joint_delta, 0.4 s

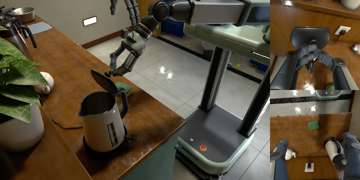R joints 10 115 189 0 -115 -100, 594 -264 391, 0 0 -100, 0 100 0, 126, tips 0 -75 146, 12 74 147, -12 74 147. L joints -25 97 176 -18 -50 123, 772 -104 292, 76 -10 -64, -2 -99 13, 0, tips 0 3 144, 12 -4 146, -12 -4 146. Torso joints 715. Camera 1058 365 670, -47 -59 -65, -76 65 -4

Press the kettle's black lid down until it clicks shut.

L542485574537527451500t500497499i500502499m500502499
